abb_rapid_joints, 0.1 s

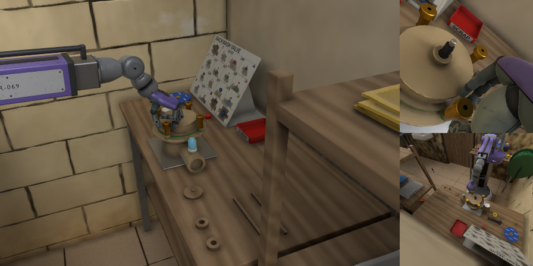R joints 5 85 45 -9 -55 17, 661 -63 145, -10 3 -99, 94 -32 -10, 34, tips 15 23 122, 23 73 123, 6 72 123, -8 31 78, -18 32 69. Torso joints 702. Base. Camera 181 -1006 694, 47 73 -49, 83 -56 -4
MoveAbsJ [5.1,85.0,45.0,-9.2,-55.0,17.0], vmax, fine, tool0;
g_MoveTo 34.2;
Set_thumb [14.5,23.4,122.4];
Set_index [23.1,73.2,122.9];
Set_middle [6.2,72.1,123.0];
Set_ring [-8.4,31.4,77.6];
Set_little [-17.8,32.3,69.5];
Set_torso [701.5];
Set_base [0.0,0.0,0.0];

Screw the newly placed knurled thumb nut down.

MoveAbsJ [10.4,85.1,55.6,13.9,-56.3,-27.3], vmax, fine, tool0;
g_MoveTo 33.2;
Set_thumb [14.4,23.5,122.4];
Set_index [23.8,72.1,122.6];
Set_middle [6.1,72.6,123.0];
Set_ring [-8.4,31.4,77.5];
Set_little [-17.7,32.4,70.5];
Set_base [0.0,0.1,0.0];
